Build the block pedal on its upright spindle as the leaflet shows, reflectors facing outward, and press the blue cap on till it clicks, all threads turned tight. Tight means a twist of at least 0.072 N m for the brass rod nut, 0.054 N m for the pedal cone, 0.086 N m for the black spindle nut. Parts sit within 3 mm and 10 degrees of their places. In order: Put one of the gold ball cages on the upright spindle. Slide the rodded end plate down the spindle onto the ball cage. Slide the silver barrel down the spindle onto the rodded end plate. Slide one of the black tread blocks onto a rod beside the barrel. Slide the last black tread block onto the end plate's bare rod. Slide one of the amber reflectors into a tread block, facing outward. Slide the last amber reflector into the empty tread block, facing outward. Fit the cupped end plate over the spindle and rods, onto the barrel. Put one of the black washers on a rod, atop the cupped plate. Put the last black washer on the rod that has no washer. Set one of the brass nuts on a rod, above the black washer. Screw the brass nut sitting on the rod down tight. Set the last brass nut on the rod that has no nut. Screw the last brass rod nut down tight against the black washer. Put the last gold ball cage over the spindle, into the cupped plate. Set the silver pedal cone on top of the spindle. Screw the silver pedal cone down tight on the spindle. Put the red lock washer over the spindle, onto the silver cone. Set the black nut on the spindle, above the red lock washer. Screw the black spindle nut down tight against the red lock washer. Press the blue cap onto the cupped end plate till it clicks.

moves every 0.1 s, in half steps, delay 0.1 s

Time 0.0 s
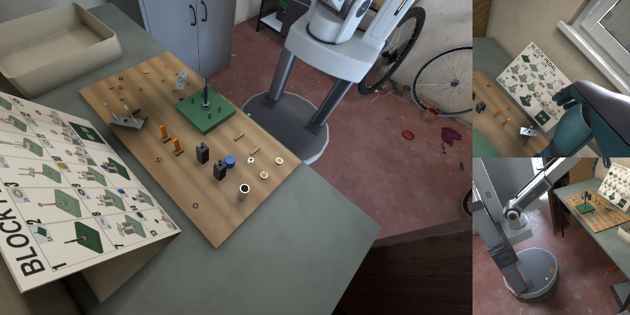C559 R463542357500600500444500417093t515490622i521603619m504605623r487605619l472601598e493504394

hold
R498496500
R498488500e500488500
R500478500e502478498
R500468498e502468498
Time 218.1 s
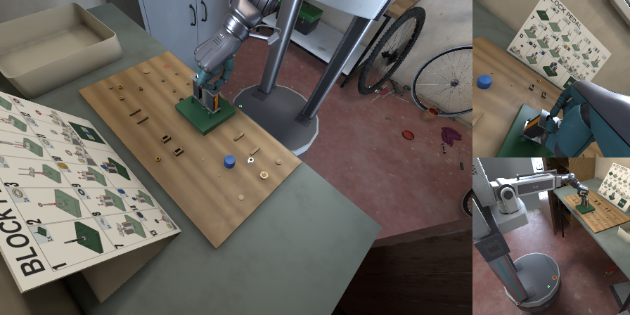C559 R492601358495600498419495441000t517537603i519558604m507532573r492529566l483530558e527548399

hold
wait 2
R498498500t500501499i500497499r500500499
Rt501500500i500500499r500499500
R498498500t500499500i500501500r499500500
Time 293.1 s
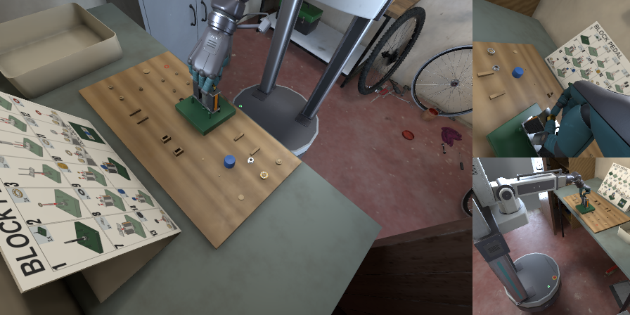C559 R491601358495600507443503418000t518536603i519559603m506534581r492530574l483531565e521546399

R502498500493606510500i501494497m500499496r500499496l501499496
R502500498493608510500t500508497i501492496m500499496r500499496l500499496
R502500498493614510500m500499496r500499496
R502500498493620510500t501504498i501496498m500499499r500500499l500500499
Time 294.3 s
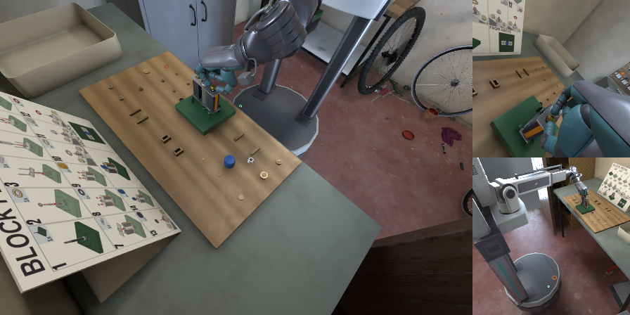C559 R492601358494600507409492540000t518533604i519563604m507533579r492530571l483530561e532549369

R496500502507396492500i500499500l500500501
R496500502507384492500m500501503r500500502l500500503
R494500502505386492500m500502505r500501503l499501504
R494498500505388492500m500501503
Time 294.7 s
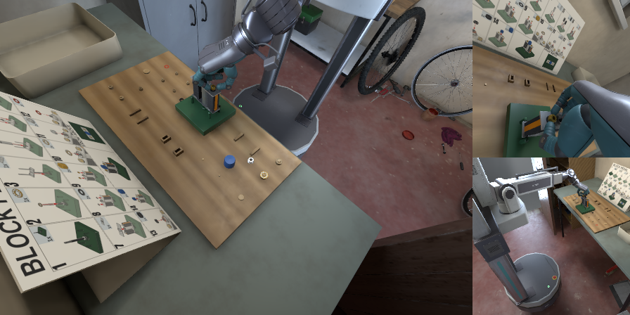C559 R492601358495600508407498463000t517534604i519562605m507533581r492530573l483530564e531547389

R494498500504394494500m500501502r500500502l500501503
R494498500502394494500
R492498497503394492500t500502501i500498500m499502504r499501503l500501505
R492498497505388492500t500505500i500495499r499501503
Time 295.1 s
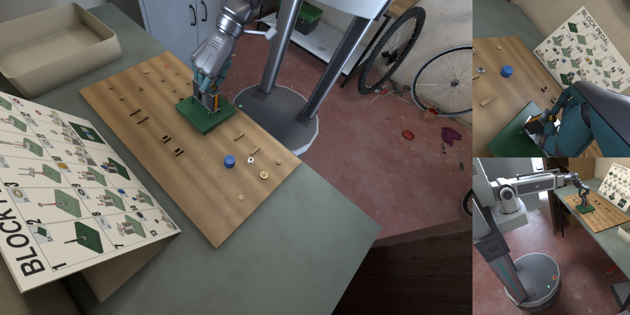C559 R491601358494599508459505409000t517534604i519562605m507535583r492530576l483531567e517546400

R494498496505392492500
R496498496501426492500t500500499i500499499
R496500498498474496500t501503497i501497498m500500498r500499497l500500499
R498502500498540500500t501507495i501494496m501498496r500499496l501499496
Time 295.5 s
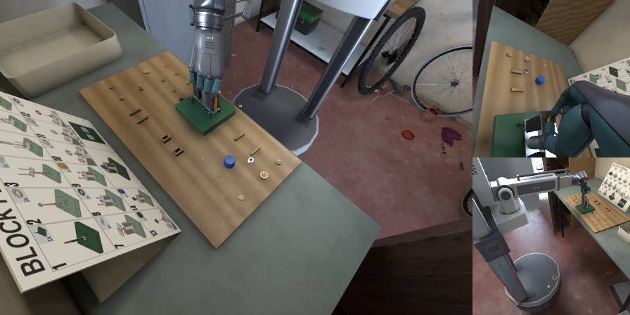C559 R491601357493600507510507401000t518535604i519560604m506536586r491531578l482532570e504545399

R500502504496590504500i501495497
R502500504493608508500t500505498i500496498m500498496r500499496l502500496
R502498502491606507500t500506498i501495498m500498496r500499496l502500496
R502498500493604508500t500506497i501495497m500499496r500499496
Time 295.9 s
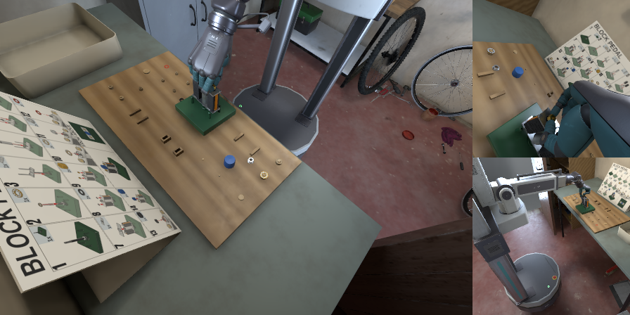C559 R491601358495600507444503418000t518536603i519559603m506533581r491530574l484531564e521546399

R502500500493606510500i501494497m500499496r500499496l501499496
R502500498495608510500t501508496i501492496m500499496r500499496l500499496
R500500498495614510500m500499496r500499496
R500500498495618510500t501504498i501496498m500500499r500500499l500500499
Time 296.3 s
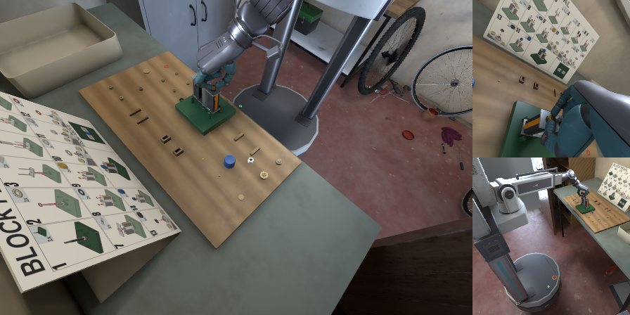C559 R492601359496600507402497482000t517537603i519559604m507532576r491529570l484530559e532548385

R500500498495622510500t500500499i500500499m500501502r500501502l500501502
R500500498497594508500t500499500i500501500
R500500498500548506500
R500500500t500498500i500501500m500500501l500500501
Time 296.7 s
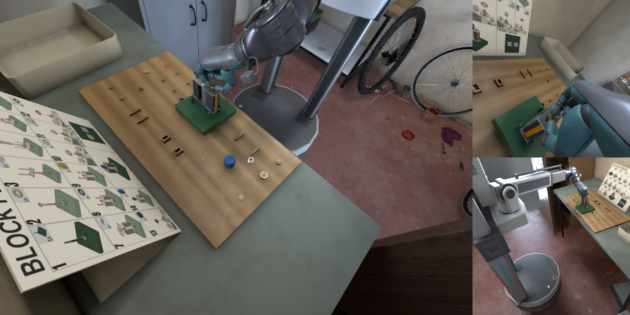C559 R492601358494600506411492545000t517536603i519561604m507533578r491530572l484531561e532549368

hold
Rt500496501i500502500
R498500500500498498500t500499500i500501500
R496500500502466496500
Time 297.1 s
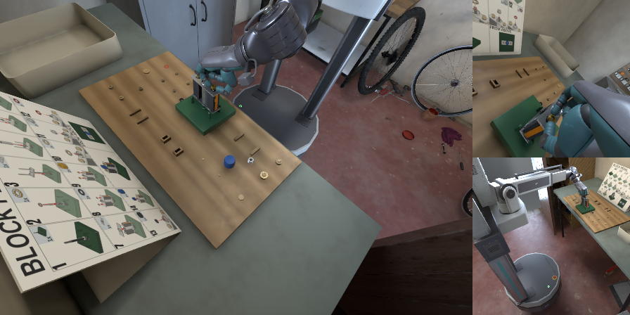C559 R492601358494600507411492545000t517533604i519563604m507533578r491530572l483531561e532549368

R494500500504422494500
R496500502505392492500m500501502r500500501l500500502
R496498502505384492500m500501503r500501503
R496498502505386492500t500500501m500501505l499500502
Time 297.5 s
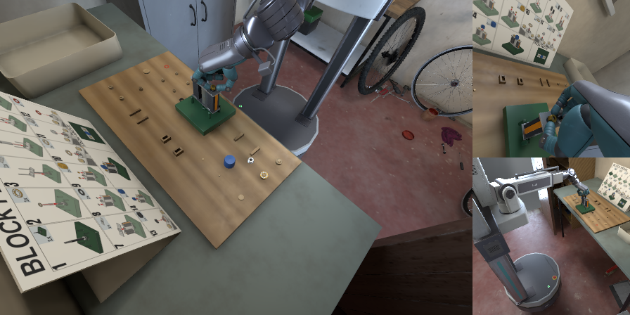C559 R492601358495600507402497479000t517534603i519563604m507534580r491530573l483531562e532548385

R494498500504390494500m500501504r500501503l499500503
R494498500502394494500r500500503l499501506
R494498500502396494500m500501503r500500502l500501506
R492500497503394492500t500503500i500498500m499502503r500501502l500501505
